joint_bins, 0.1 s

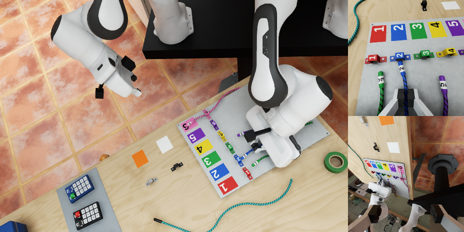R joints -5 -11 -6 141 39 56 22, 517 -363 1019, 11 53 -84, -82 -44 -38, 80. L joints 79 52 -55 112 116 48 72, 638 14 844, 34 -59 -73, -87 -50 0, 5. Camera 1003 -4 1793, -43 -24 -87, -13 97 -21

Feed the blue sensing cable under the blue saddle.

128 128 128 128 128 128 128 255 128 128 128 127 125 127 131 0
